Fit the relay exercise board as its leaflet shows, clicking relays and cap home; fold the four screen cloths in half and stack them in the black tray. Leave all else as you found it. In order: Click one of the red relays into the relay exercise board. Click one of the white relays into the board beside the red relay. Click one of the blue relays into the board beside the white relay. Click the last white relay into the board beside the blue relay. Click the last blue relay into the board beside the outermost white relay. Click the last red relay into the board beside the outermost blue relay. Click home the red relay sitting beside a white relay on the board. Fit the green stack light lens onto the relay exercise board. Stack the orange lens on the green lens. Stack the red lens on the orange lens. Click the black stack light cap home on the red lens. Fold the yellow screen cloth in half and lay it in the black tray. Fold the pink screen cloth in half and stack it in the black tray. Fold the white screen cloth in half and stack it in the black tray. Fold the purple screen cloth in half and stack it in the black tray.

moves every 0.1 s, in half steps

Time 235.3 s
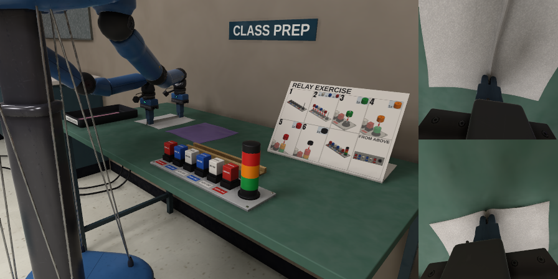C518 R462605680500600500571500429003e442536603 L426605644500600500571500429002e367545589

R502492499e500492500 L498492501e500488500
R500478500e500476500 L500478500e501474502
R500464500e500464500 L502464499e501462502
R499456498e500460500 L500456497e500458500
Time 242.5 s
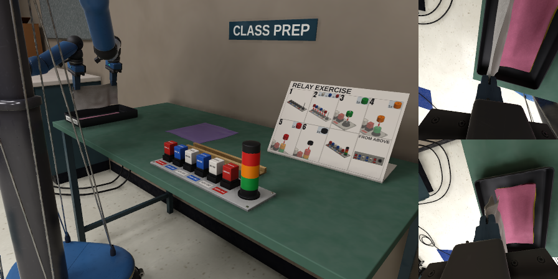C518 R367563695485598515567521429003e388509608 L330562660485598515567521429002e303529583

hold
hold
hold
hold
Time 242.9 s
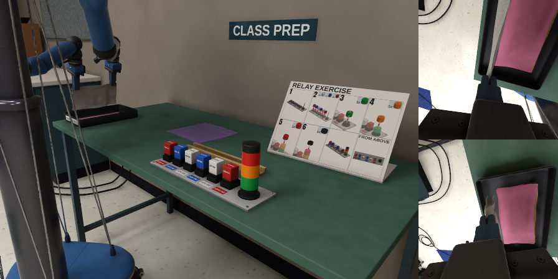C518 R365563696486598515567521429003e388509608 L328563661486598515567520429002e303529583

hold
hold
hold
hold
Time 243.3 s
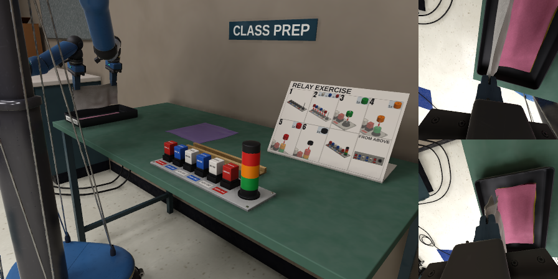C518 R366563696485598515567521429003e388509608 L329563660485598515567521429002e303529583

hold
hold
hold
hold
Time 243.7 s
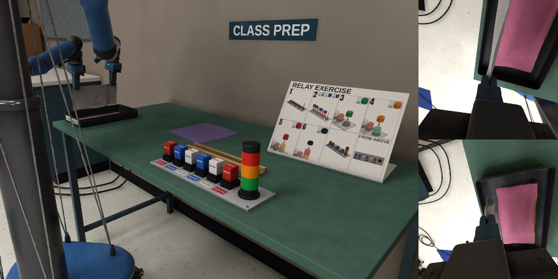C518 R366563696486598515567521429003e388509608 L329563660486598515567521429002e303529583

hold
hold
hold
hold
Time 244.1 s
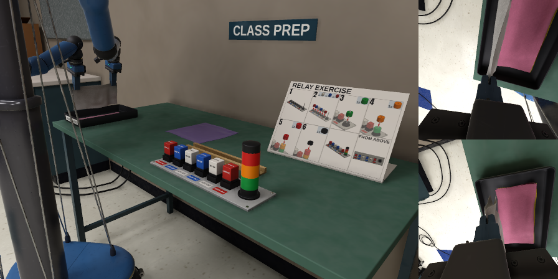C518 R366563696486598515567521429003e388509608 L329563660486598515567521429002e303529583

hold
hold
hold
R497504502502500503500 L497504502502500503500
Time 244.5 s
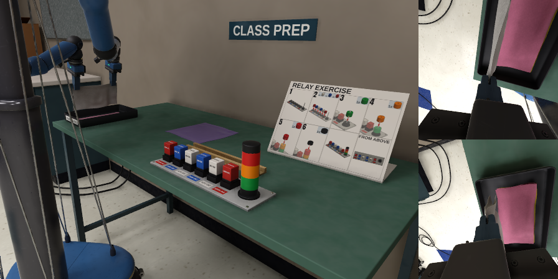C518 R366563696485598516567521429003e388509608 L329563660485598515567521429002e303529583

R493508508505500503500 L493508508505500503500
R490514513508500507500 L488514514508500507500
R485518517509500508500 L486518518510500510500
R489524511509500508500 L490524516509500508500
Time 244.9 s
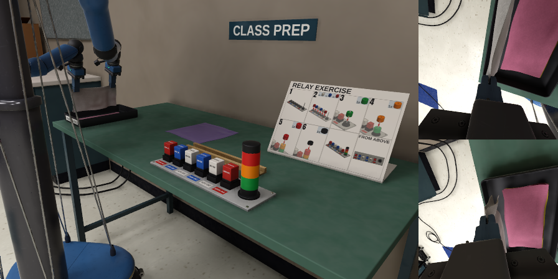C518 R363567699481596521566528430003e388510608 L326567664480596521566529431002e303529583

R493528508509500508500 L495526509508500507500
R502532499508500507490 L500528500508502507500
R507528492507500505500 L507530492507502505500
R513524484505500506500 L512526486505500503500
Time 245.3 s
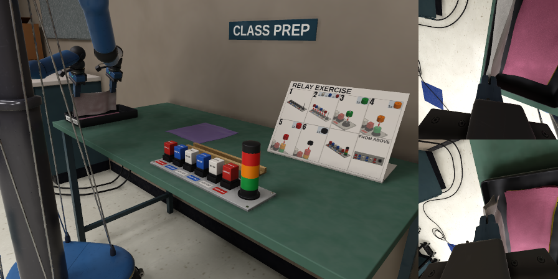C518 R364573698476594525564535432003e389512605 L327573664476594525564535432002e302530580

R518522481504500505500 L518522481505500503500
R520522480505500503500 L520522480504500505500
R518522481505500503500 L520522480504500505500
R518524481504500505500 L517524479505500503500
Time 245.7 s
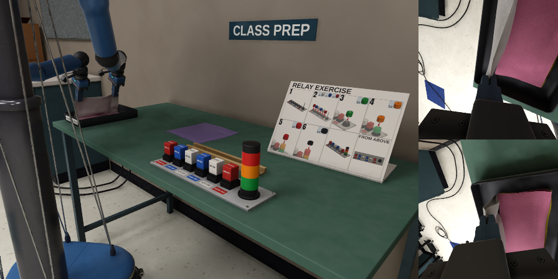C518 R368578694473592528563539433003e392517599 L331578659473592528563539433002e302530577

R518526481505500506500 L515526480507500505500
R518526481507500505500 L518526481507500505500
R518524481507500505500 L518524481504500505500
R518524481 L518524481502500503500
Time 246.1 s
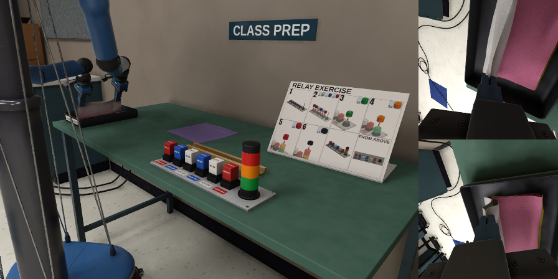C518 R372584690469590532562544435003e395521592 L335584655470590532562544435002e302531574

R518524481502500503500 L520524480502500503500
R518524481502500503500 L520524480
R520524480 L520524480503500500500
R520524480504500502500 L520524480504500502500
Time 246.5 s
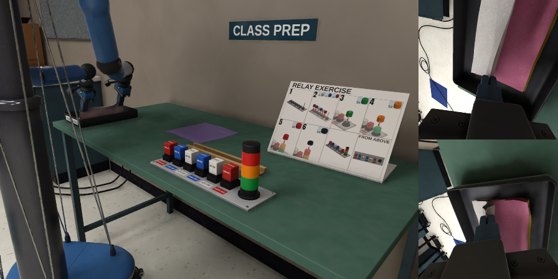C518 R376589686468589533561546436003e397524588 L339590650468589534561546436002e303531573

R520524480 L518524478502500503500
R518524478502500503500 L520522480502500503500
R518522478502500503500 L520522480504500502500
R521522478502502503500 L521522478
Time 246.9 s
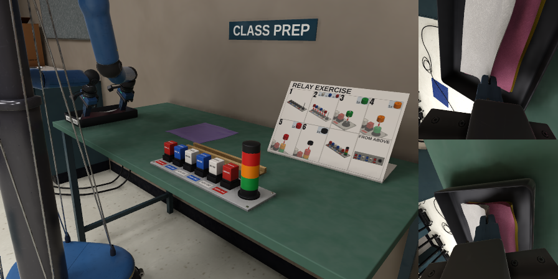C518 R380595681466587536560549437003e399526583 L343595646466587536560549437002e304531572

R521518478504500502500 L520520477501500502500
R518514481 L516514482
R513508487500500500500 L513508487
R505504493 L507504492
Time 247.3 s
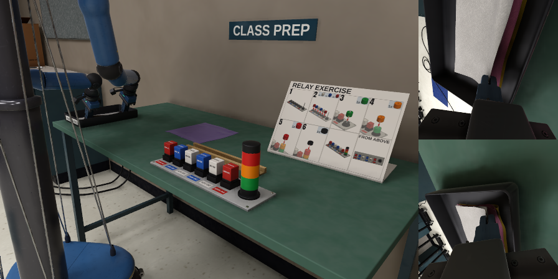C518 R384597677466587536560550437003e400528579 L347598642466587536560550437002e306531572

R502502499
L500500500
hold
hold
hold
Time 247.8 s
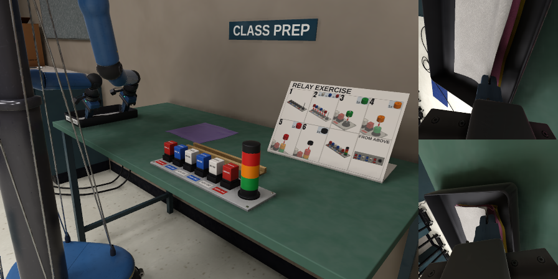C518 R384598677466587536560550437003e400528579 L347598642466587536560550437002e306531572

R498498501500500500520 L498498501501500502520
R495496504 L495496504
R494494505 L495494507
R492492506 L493492508
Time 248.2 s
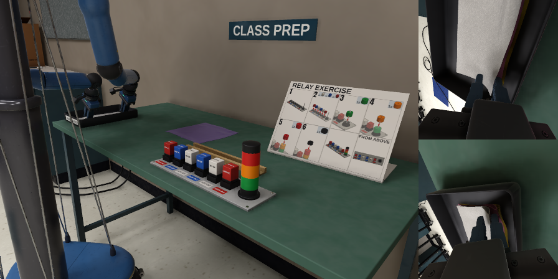C518 R383597678466587536560550437020e400527579 L346597643465586536560550437022e306531572

R497490502 L497490502
R503488498 L502488496
R508482491 L508482491
R510474487500500500506 L510474487500500500506
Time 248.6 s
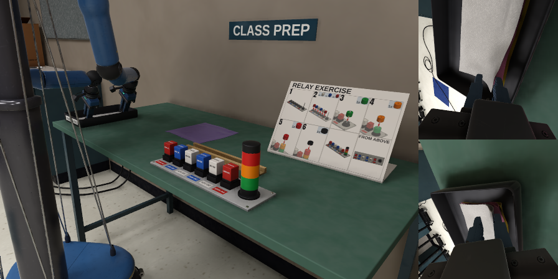C518 R384593677466587536560550437028e400528578 L347593642465586537559550437022e305531572

R513466484 L513466484
R515458483500500500506 L515460483500500500512
R514450486 L513452484
R510450490 L510450490
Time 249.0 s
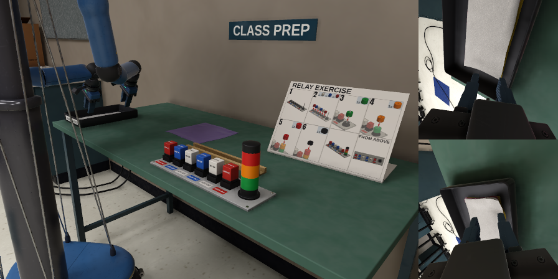C518 R387584674466587536560550437035e400529574 L350584639466586537560550437034e305531570

R505470493 L505468493
R502490499
L500500500
hold
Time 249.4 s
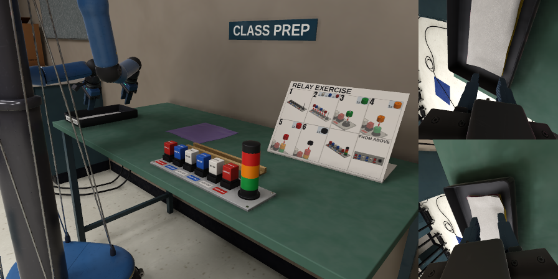C518 R387581674466587536560550437035e400529573 L350581639466586537560550437034e306531570

hold
hold
R511492504499500498500 L509490505496500498500
R523482510495500497503 L523482513493500495503
R536474517492502493500 L534474521492502493500
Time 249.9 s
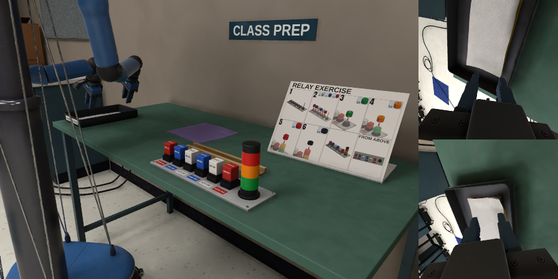C518 R390579675467588535560548436035e401529575 L353579640467588534560548436034e308530572

R547470524490502490505 L544468527490502490505
R549466527489502489500 L548464529489502489500
R548464526487502490500 L548464528490502490500
R550462524487502490500 L547464527490502490500
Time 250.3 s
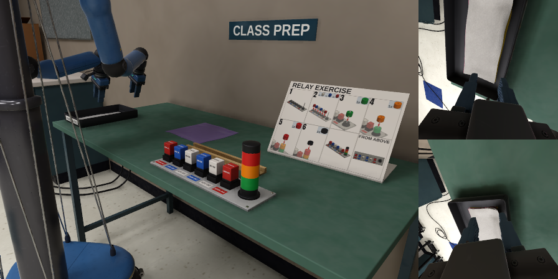C518 R400572680474593528562538432040e404525585 L363572646474592528562538432039e316527580

R550462524490502490505 L548462526489502489505
R550464524490502490500 L548462526489502489500
R550464524489502489500 L547464527488502491500
R550462524489500489500 L548464528488500491500
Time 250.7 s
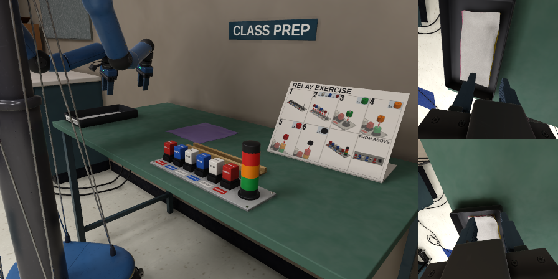C518 R411564686482596520564527428045e407519596 L373564652482596520564527428044e324521589

R550464524489500489504 L548462529489500489504
R550464524487502490500 L547462527489502489500
R548462526488502491500 L547464527490502490500
R547462524490502490500 L548462526490502490500
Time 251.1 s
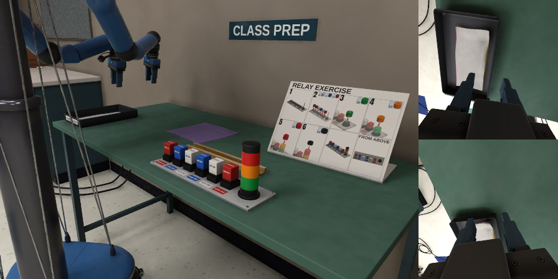C518 R422556691489599511565516426049e412509608 L384556658489599511565516426048e332513598

R549462523489502489505 L548462526489502489504
R550462524489502489500 L548462526489502489500
R550462524490502490500 L545464525490502490500
R539470517491502492500 L536470523491502492500
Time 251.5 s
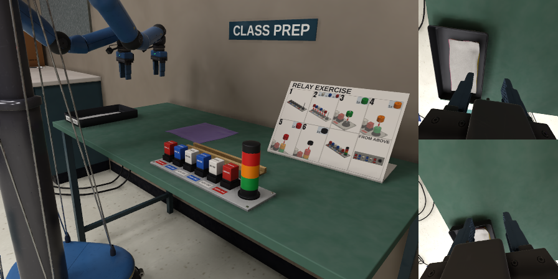C518 R433548697497600503565504424054e416497618 L394548664497600503564504424052e340502607

R527478512495500494500 L525478516495500494500
R513488507498500497500 L513488507498500497500
hold
L500498497
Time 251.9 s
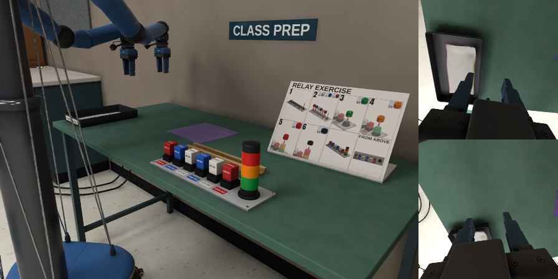C518 R437545699499600500564500423054e417492622 L398545666499600500564500423052e342498610

hold
hold
hold
L498500501
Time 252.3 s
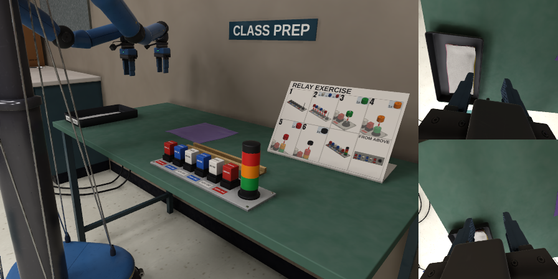C518 R437545699500600500564500423054e417492622 L398545666499600500564500423052e342498610

hold
hold
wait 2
B497497500
B494492500
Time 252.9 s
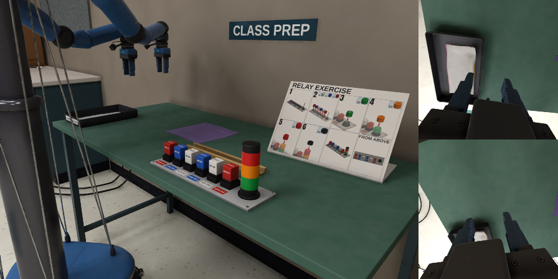C518 R437545698500600500564500423054e418492621 L398545666500600500564500423052e342498610

B491487500
B488483500
B484479500
B481476500
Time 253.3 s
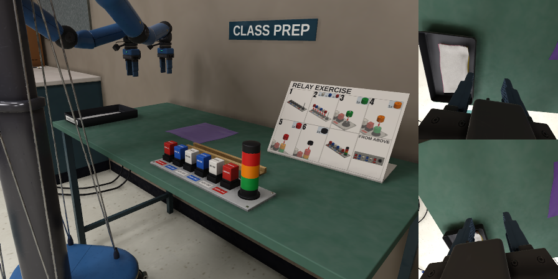C518 R444545693500600500564500423054e424492615 L405545660500600500564500423052e349498604

B479473500
B478470500
B476467500
B473465500
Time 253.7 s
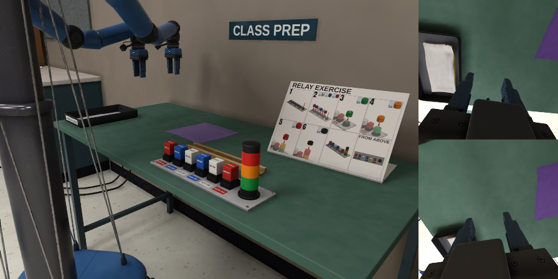C518 R456545681500600500564500423054e436492604 L416545648500600500564500423052e361498593

B472463500
B471461500
B470460500
B469460500
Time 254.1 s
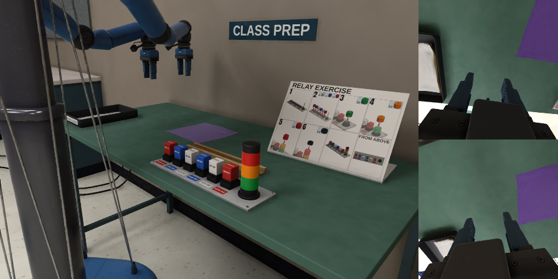C518 R472545666500600500564500423054e452492589 L432545634499600500564500423052e376498578

B469460500
B470460501
B471460501
B472462500
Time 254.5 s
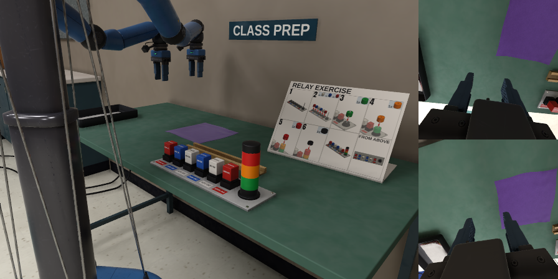C518 R487545651500600500564500424054e468492574 L448545619499600500564500424052e392498563

B472464499
B474466500
B476468500
R497498500 B478471500
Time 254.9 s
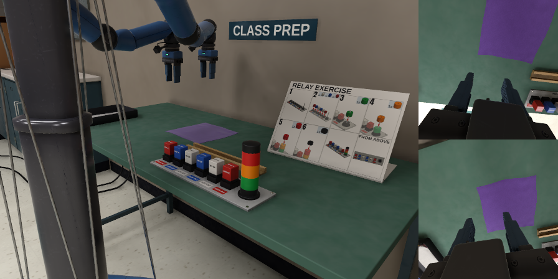C518 R502545638499600500564500423054e482492561 L463545605499600500564501423052e406498550

B480474500
B483478500
B486481500
B489485500
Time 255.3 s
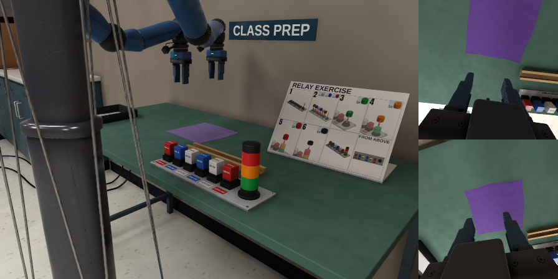C518 R511545629499600500564500423054e491492552 L472545596499600500564501423052e416498541

B492489500
B495494500
hold
hold
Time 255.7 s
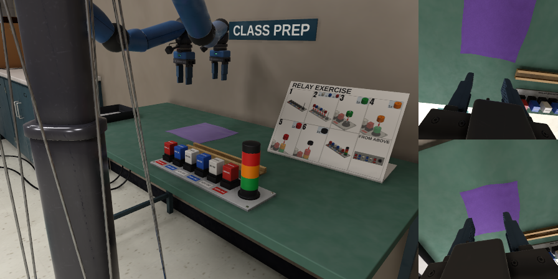C518 R514545626499600500564500423054e494492549 L475545594499600500564501423052e419498538

hold
hold
hold
hold
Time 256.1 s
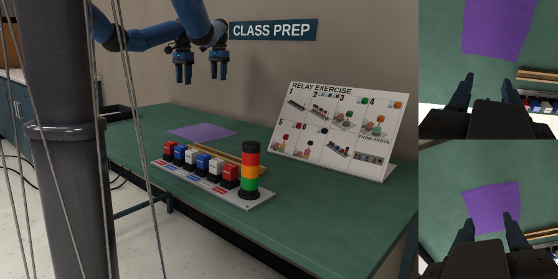C518 R513545627500600500564500423054e494492550 L474545594500600500564500424052e418498538

hold
R499506498e500508500 L500506500e500506500
R498518501e500518500 L498518501e500518500
R498530501e500530500 L498530501e500532500
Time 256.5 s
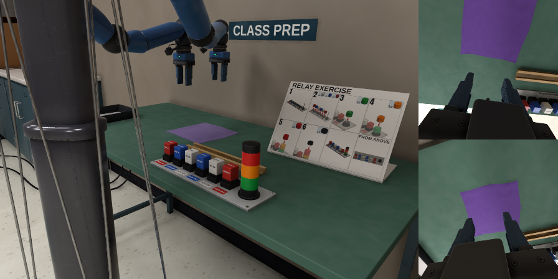C518 R514547626499600500564500423054e494494549 L474547594499600500564500423052e419500538

R500538500e500540500 L500538500e500540500
R500548500e500544500 L500546500e499544498
R502552499e500544500 L502552499e499544498
R500548500e500542500 L500550500e499542498
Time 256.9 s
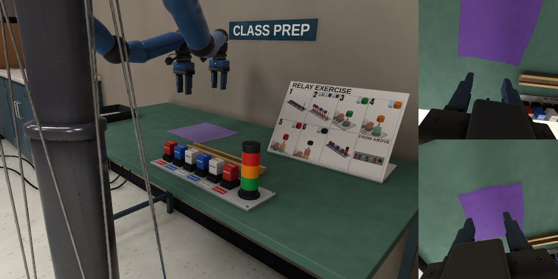C518 R514557627500600500564500423054e494503549 L474558594499600500564500423052e418509538

R499544498e500542500 L499542498e500542500
R499536498e500542500 L499536498e500542500
R499536498e500542500 L500538500e500542500
R500540500e500542500 L500540500e500542500
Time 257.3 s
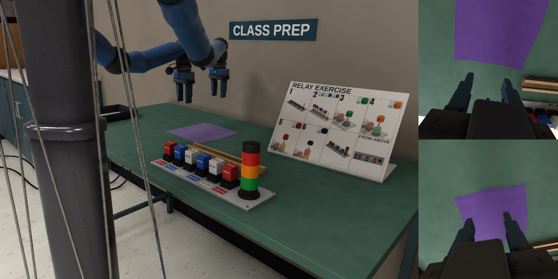C518 R513567627500600500564500423054e494513549 L474567594499600500564500423052e418518538

R500544500e500542500 L500544500e500542500
R500542500e500542500 L500542500e500542500
R500540500e500542500 L500540500e500542500
R499540498e500542500 L499540498e500542500
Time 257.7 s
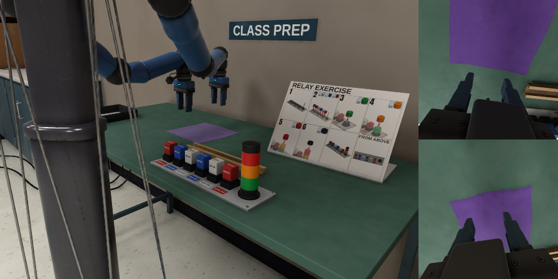C518 R514576627500600500564500423054e494522550 L474576594499600500564500423052e418528538

R499540498e500540500 L499540498e500540500
R500538500e500540500 L500538500e500540500
R500540500e500542500 L500540500e500542500
R502538499e500542500 L500538500e500542500
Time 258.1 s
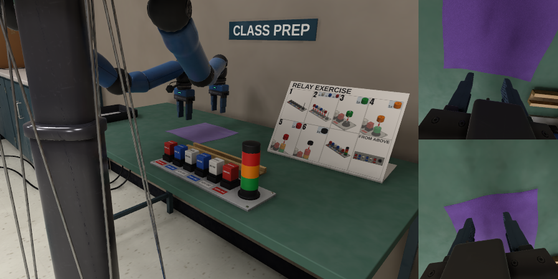C518 R513585627500600500564500423054e494531550 L474585594499600500564500423052e418537538

R500530500e500540500 L500530500e500540500
R500516500e500528500 L500516500e501528502
R499506498
L500500497
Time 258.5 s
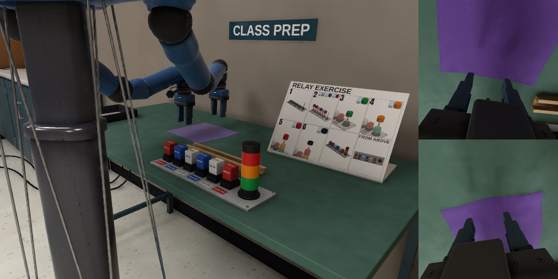C518 R514590627500600500564500423054e494537550 L474590594500600500564500423052e419543538

hold
L499502498
R500500500
R500502500 L500504500
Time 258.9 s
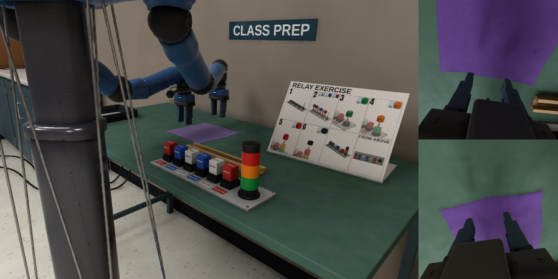C518 R514590627500600500564500423054e494537549 L474590594499600500564500423052e419542538

R500514500 L500514497
R502530499 L500528497
R500546497 L500546497
R502554499 L501554494
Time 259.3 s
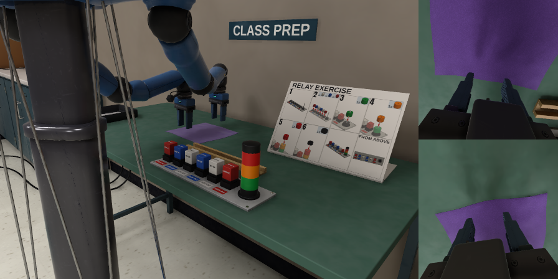C518 R514596626499600500564500423054e494537549 L474596594499600500564500423052e418543538

R502548499 L501548494
R500532500502498499500 L500534497500498497500
R499514498
R499502498 L500504500500500500500
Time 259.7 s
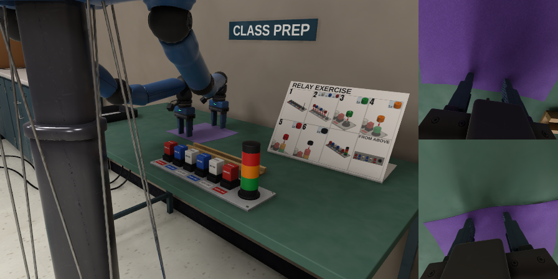C518 R514604626500600500565500424054e494538549 L475604593500600500565500424052e417545537

R500498500
hold
hold
R500500500
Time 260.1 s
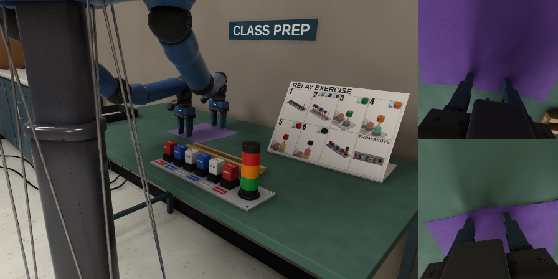C518 R514604626500600500565500424054e494538549 L475604593500600500565500424052e418544537

R499504498 L499502498
R499506498 L500504497
R499508498 L500506497
L500504500
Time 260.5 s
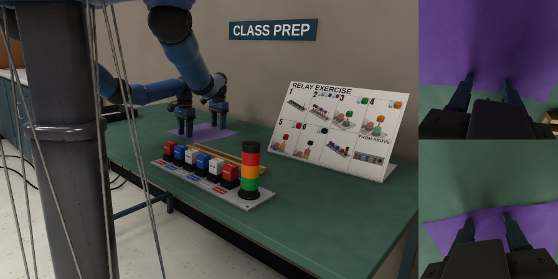C518 R514605626500600500565500424054e494538549 L475605593500600500565500424052e418544537

R500502500
L500502500
hold
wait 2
R500502500498502501490 L500502500500500500490
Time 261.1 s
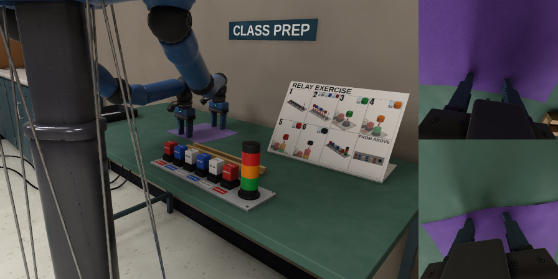C518 R514605626500600500565500424054e494538549 L475605593500600500565500424052e418544537

R500502500498502501490 L500502500500500500490
R500504500500500500490 L500502500500500500490
hold
hold
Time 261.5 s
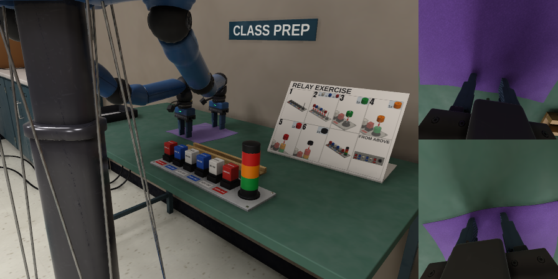C518 R514605626500600500565500424044e494537550 L475605593500600500565500424043e418544537

R500504500500500500490 L500502500500500500490
R500504500500500500490 L500504500500500500490
L500504500500500500490
hold
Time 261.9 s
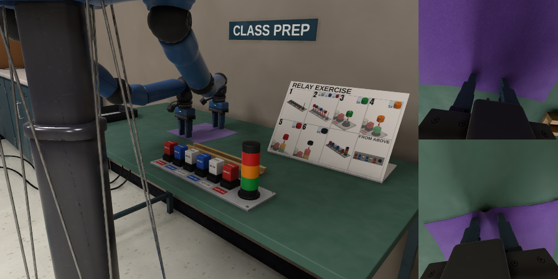C518 R514605626500600500565500424035e494537549 L475605593500600500565500424043e418544537

hold
L498504501500500500503
R500504500500500500490 L498504501500500500492
R500504500500500500490 L500504500500500500490
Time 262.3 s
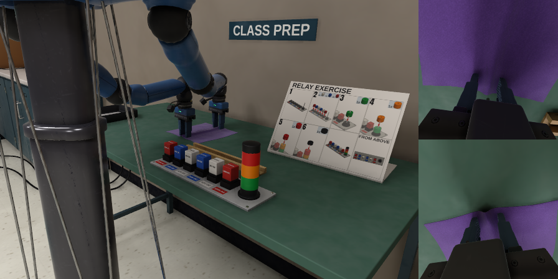C518 R514605626500600500565500424035e494537549 L475605593500600500565500424036e418544537

R500506500498500501490
hold
hold
R502506499500500500500
